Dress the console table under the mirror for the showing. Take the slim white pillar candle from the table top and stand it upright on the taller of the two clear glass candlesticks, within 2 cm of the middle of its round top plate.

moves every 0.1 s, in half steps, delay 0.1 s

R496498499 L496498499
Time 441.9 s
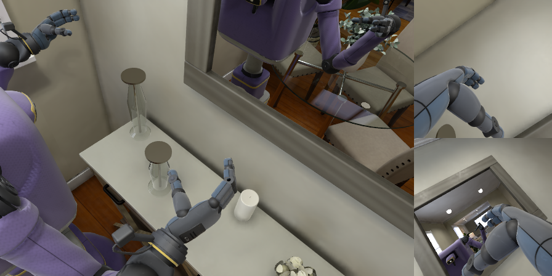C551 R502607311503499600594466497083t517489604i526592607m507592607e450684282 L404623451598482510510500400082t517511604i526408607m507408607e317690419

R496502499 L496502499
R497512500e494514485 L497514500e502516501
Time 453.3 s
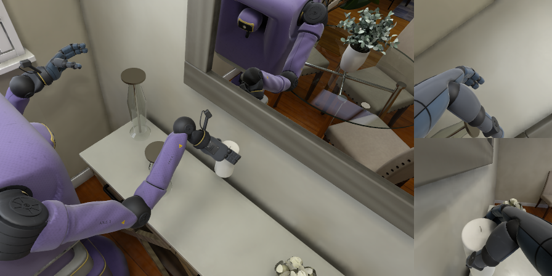C551 R532695395546577544569500428065t517502606i526582606m507582606e461699336 L404653451598482510510500400082t517511604i526408607m507408607e318721420

R429424546500476500500t503528498i500478498e497482530
R429428546500474500500
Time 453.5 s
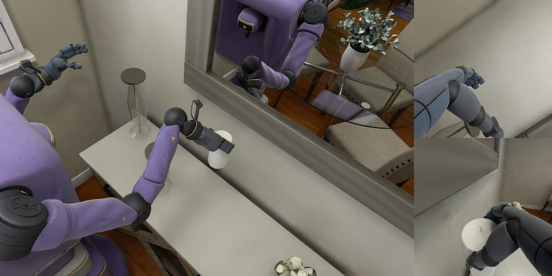C551 R522685402541577549577500436065t517502606i526582606m507582606e461697339 L404654451598482510510500400082t517511604i526408607m507408607e318721420

R430432547500474500500
R430432547500474500500
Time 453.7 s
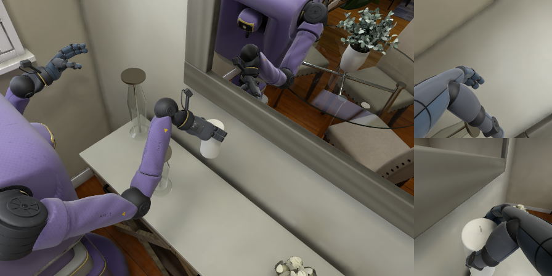C551 R516680406537577552582500442065t517502606i526582606m507582606e460695343 L404654451598482510510500400082t517511604i526408607m507408607e318721420

R429434549500472500500
R427438552500472500500
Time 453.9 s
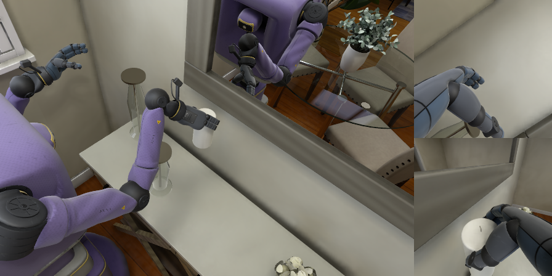C551 R506671413530577556588500453065t518502606i526582606m507582606e459692347 L404653451598482510510500400082t517511604i526408607m507408607e318721420

R425440553500474500500e489464540
R425442553500474500500
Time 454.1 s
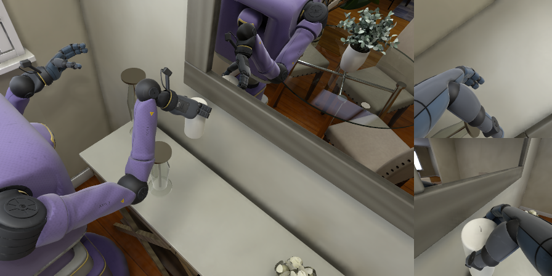C551 R500667418526577558592500460065t518502606i526582606m507582606e457689352 L404653451598482510510500400082t517511604i526408607m507408607e318721420

R425442553500474500500
R426446556500474500500e497452533
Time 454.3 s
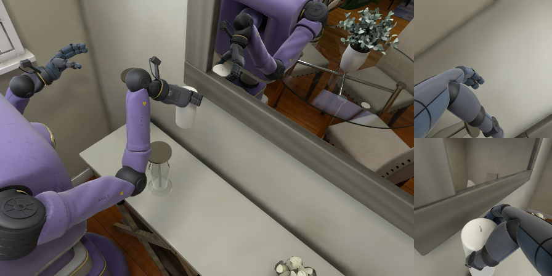C551 R492661424520577561595500469065t518502606i526582606m507582606e455684357 L404653451598482510510500400082t517511604i526408607m507408607e318721420

R425448558500474500500e513440523
R427452557500478500500e512436520
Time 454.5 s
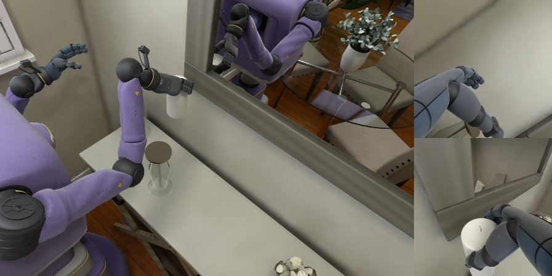C551 R481655432512577562598499481065t518502606i526582606m507582606e456678359 L404654451598482510510500400082t517511604i526408607m507408607e318721420

R426454559500480500500e506432522
R425460563500482500500e499428524
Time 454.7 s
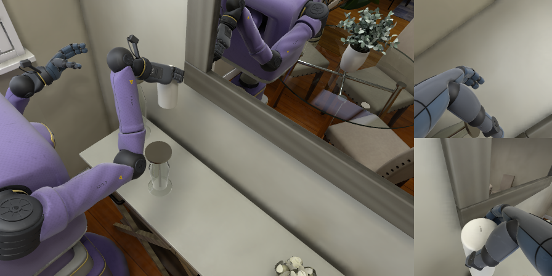C551 R475651438509577563599499487065t518502606i526582606m507582606e457671362 L404653451598482510510500400082t517511604i526408607m507408607e318721420

R424464565500484500500e490426525
R424468568502486501500e481426528
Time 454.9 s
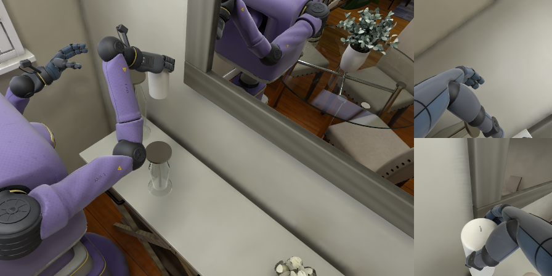C551 R467647445505578563600499494065t518502606i526582606m507582606e455662365 L404653451598482510510500400082t517511604i526408607m507408607e318721420

R427474567502492501500e469424529
R431484566500496500500e458426531
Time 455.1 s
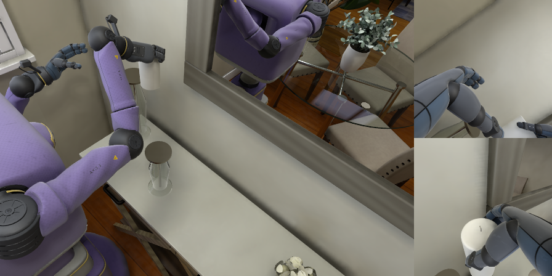C551 R458645453501578563600500499065t518502606i526582606m507582606e452654368 L404654451598482510510500400082t517511604i526408607m507408607e318721420

R438492560e452436526 L498496496
R451504550t501528498e454448523
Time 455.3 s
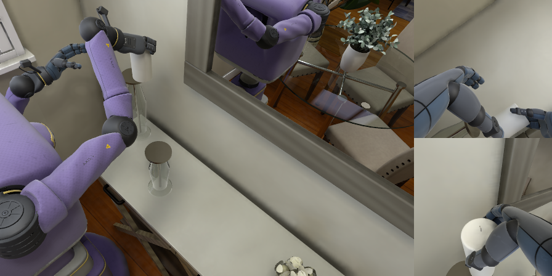C551 R451644461501578563600499500065t518502606i526582606m507582606e447647372 L404654451598482510510500400082t517511604i526408607m507408607e318721420

R465510539e462462516
R479514524e473476512
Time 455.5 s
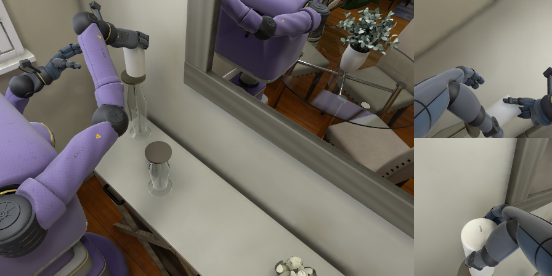C551 R446645466501578563600499500065t518502606i526582606m507582606e442643373 L404654451598482510510500400082t517511604i526408607m507408607e318722420

R487512513e485484506
R495504504503500500500
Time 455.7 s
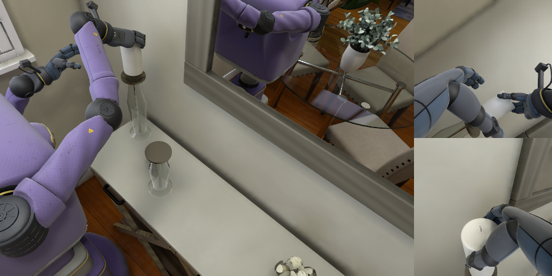C551 R444647469501578563600499500065t517502606i526582606m507582606e441641374 L404653452598482510510500400082t517511604i526408607m507408607e318722420

R497498498
hold
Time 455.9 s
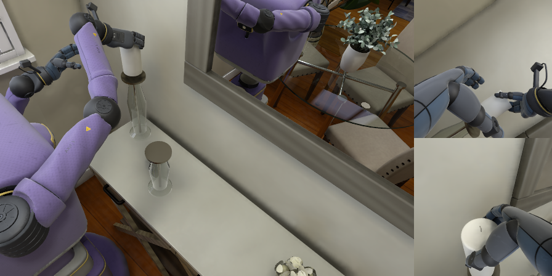C551 R443648470501577563600499499065t517502606i526582606m507582606e440641374 L404654451598482510510500400082t517511604i526408607m507408607e319722420

R499496494
hold
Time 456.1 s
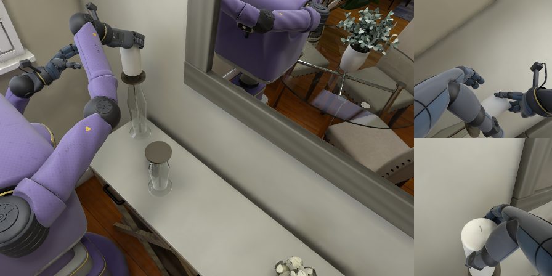C551 R443648470501577564600499500065t517502606i526582606m507582606e441641374 L404653451598482510510500400082t517511604i526408607m507408607e319722420

hold
R501494493
R502496491
